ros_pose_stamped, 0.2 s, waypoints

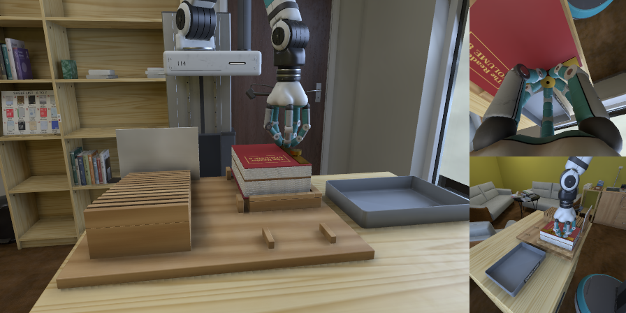R 462 227 136, 0 0 -100, -14 99 0, 20, tips 0 -17 146, 18 -6 147, 11 14 146, -10 15 146, -18 -5 147. Base. Camera 1215 17 303, -96 10 -26, 10 99 -1
pose: {position: {x: 0.4621, y: 0.2268, z: 0.1358}, orientation: {x: 0.072, y: -0.997, z: 0.000, w: 0.001}}
gripper: {position: 0.0199}
thumb: {thumb_x: 0.0000, thumb_y: -0.0175, thumb_z: 0.1460}
index: {index_x: 0.0175, index_y: -0.0064, index_z: 0.1469}
middle: {middle_x: 0.0114, middle_y: 0.0141, middle_z: 0.1461}
ring: {ring_x: -0.0104, ring_y: 0.0150, ring_z: 0.1461}
little: {little_x: -0.0176, little_y: -0.0054, little_z: 0.1465}
base: {forward: 0.0000, left: 0.0000, turn_left: 0.000}

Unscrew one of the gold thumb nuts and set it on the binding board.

pose: {position: {x: 0.4624, y: 0.2269, z: 0.1359}, orientation: {x: 0.476, y: -0.879, z: -0.002, w: 0.000}}
gripper: {position: 0.0061}
thumb: {thumb_x: 0.0000, thumb_y: -0.0064, thumb_z: 0.1397}
index: {index_x: -0.0006, index_y: -0.0006, index_z: 0.1367}
middle: {middle_x: 0.0006, middle_y: 0.0007, middle_z: 0.1361}
ring: {ring_x: 0.0014, ring_y: 0.0034, ring_z: 0.1372}
little: {little_x: -0.0007, little_y: -0.0023, little_z: 0.1375}
base: {forward: -0.0001, left: -0.0001, turn_left: 0.000}
